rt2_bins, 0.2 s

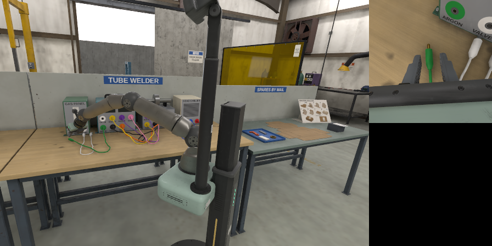R 882 115 51, 70 -3 -71, -4 -100 0, 32. Base. Camera -348 832 530, 46 -84 -28, -87 -49 5

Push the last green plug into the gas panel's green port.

0 129 130 127 128 128 128 181 128 128 128
